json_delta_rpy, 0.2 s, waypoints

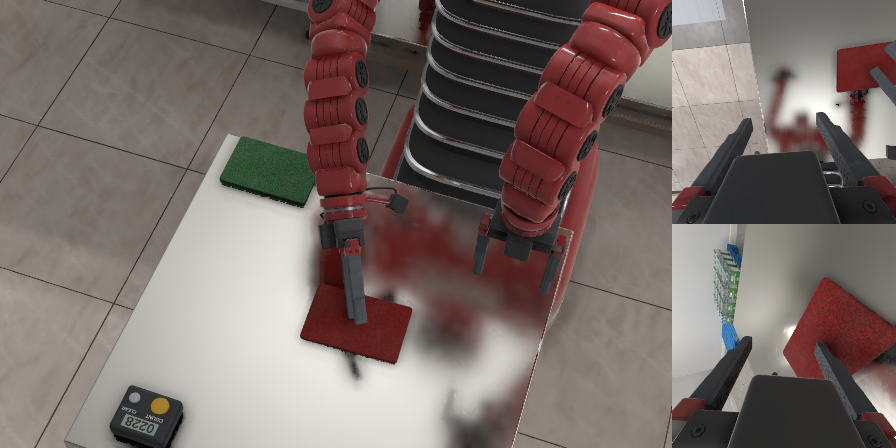R 693 -70 54, 71 38 -59, -52 -28 -81, 79. L 646 133 191, 0 0 -100, 0 -100 0, 80. Camera 1500 168 1463, -55 -18 -82, -33 94 1

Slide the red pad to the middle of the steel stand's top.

{"right": {"position": {"x": 26.4, "y": -32.4, "z": -2.0}, "rotation": {"roll": -0.1, "pitch": -0.5, "yaw": 0.1}, "grip": 1.00}, "left": {"position": {"x": 0.3, "y": 0.4, "z": -0.2}}}
